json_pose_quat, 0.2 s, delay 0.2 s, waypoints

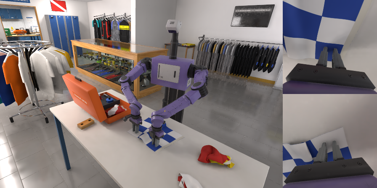R 541 -59 17, 0 0 -100, -30 -95 0, 21. L 589 136 19, 0 0 -100, 30 95 0, 19. Base. Camera 1374 487 776, -78 -47 -41, -52 85 2
{"right": {"position": [0.541, -0.059, 0.017], "rotation": [0.001, 0.989, -0.150, -0.002], "gripper": 0.021}, "left": {"position": [0.589, 0.136, 0.019], "rotation": [0.001, -0.150, -0.989, 0.002], "gripper": 0.019}, "base": [0.000, 0.000, 0.000]}

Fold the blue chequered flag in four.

{"right": {"position": [0.539, -0.063, 0.011], "rotation": [0.003, 0.989, -0.147, 0.000], "gripper": 0.018}, "left": {"position": [0.588, 0.140, 0.013], "rotation": [-0.002, -0.152, -0.988, 0.001]}}
